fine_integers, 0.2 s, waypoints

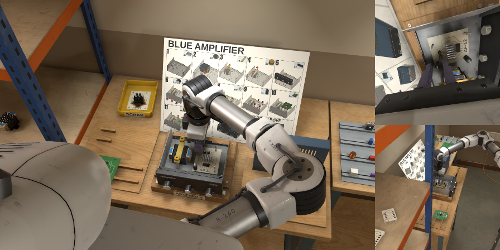R 718 -46 69, 0 0 -100, -100 -1 0, 26. Base. Camera 75 -190 961, 61 17 -77, 21 -98 -4
71789,-4557,6904,-22288,22075,-25,2601,0,0,0

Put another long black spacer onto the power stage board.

71788,-4558,7006,-22289,22062,-51,2722,-4,0,1
